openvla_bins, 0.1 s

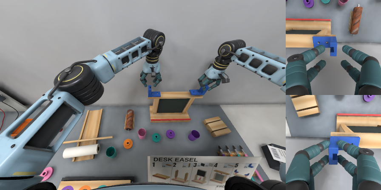R 373 -50 568, 1 65 76, -100 4 -2, 12, tips 18 -14 130, 19 14 130, -19 14 130, -19 -15 130. L 42 -70 540, -1 67 74, -100 1 -2, 34, tips 18 25 131, 19 -24 131, -19 -24 131, -19 25 131. Base. Head -1 48. Camera 690, 0 -67 -75

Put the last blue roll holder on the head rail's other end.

128 129 129 128 128 128 0 128 128 128 128 128 128 128 128 128 128 128 128 128 128 128 128 128 128 77 128 128 128 128 128 128 128 128 128 128 128 128 128 128 128 128 128
